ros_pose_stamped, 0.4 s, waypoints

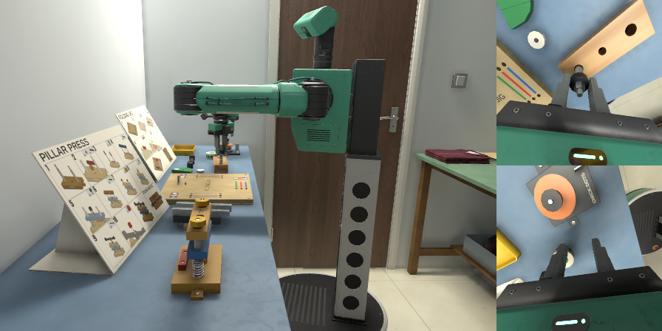R 526 -338 119, -1 1 -100, -100 4 1, 40. L 468 -34 96, -1 0 -100, -49 -87 1, 29. Base. Camera 6 1505 431, 21 -95 -24, -98 -22 2
right_pose: {position: {x: 0.5261, y: -0.3380, z: 0.1190}, orientation: {x: 0.693, y: -0.721, z: -0.007, w: 0.003}}
right_gripper: {position: 0.0402}
left_pose: {position: {x: 0.4682, y: -0.0339, z: 0.0963}, orientation: {x: 0.967, y: -0.254, z: -0.002, w: 0.003}}
left_gripper: {position: 0.0287}
base: {forward: 0.0000, left: 0.0000, turn_left: 0.000}

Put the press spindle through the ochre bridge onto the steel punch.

right_pose: {position: {x: 0.5260, y: -0.3380, z: 0.1189}, orientation: {x: 0.693, y: -0.721, z: -0.006, w: 0.004}}
left_pose: {position: {x: 0.4590, y: 0.0047, z: 0.1613}, orientation: {x: 0.987, y: -0.162, z: -0.002, w: 0.002}}
left_gripper: {position: 0.0006}
base: {forward: 0.0000, left: -0.0001, turn_left: 0.000}
